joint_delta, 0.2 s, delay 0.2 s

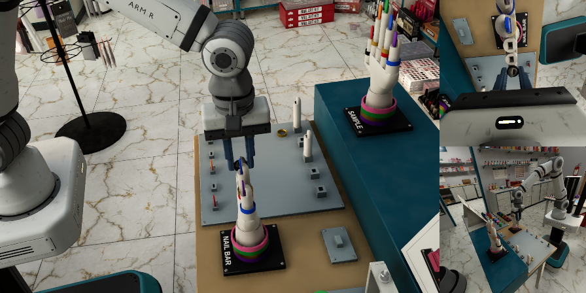R joints 23 22 102 1 56 74, 530 -196 162, 0 2 -100, -99 14 0, 24. Torso joints 421. Camera 430 -781 649, 9 79 -60, 97 -20 -12

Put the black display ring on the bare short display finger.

R501518517500464498496
